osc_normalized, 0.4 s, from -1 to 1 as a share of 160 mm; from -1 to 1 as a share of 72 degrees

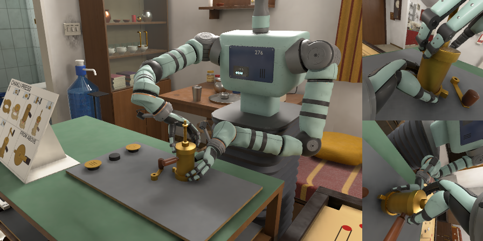R 490 -2 116, 14 38 -91, -93 36 1, 63, tips 13 1 105, 20 77 106, 5 77 105. L 485 4 29, 66 -55 -51, -64 -77 -1, 60, tips 14 -1 106, 20 -71 106, 6 -76 106. Base. Camera 1152 537 494, -73 -61 -32, -64 77 -1

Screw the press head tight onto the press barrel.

[-0.007, -0.008, -0.008, -0.012, -0.001, -0.564, -0.11, 0.011, 0.162, -0.035, -0.007, -0.087, -0.006, -0.004, -0.091, -0.016, -0.002, -0.002, 0.001, 0.000, 0.000, 0.000, -0.12, 0.000, 0.000, 0.000, 0.000, 0.000, 0.000, 0.000, 0.000, 0.000, 0.000, 0.000, 0.000]
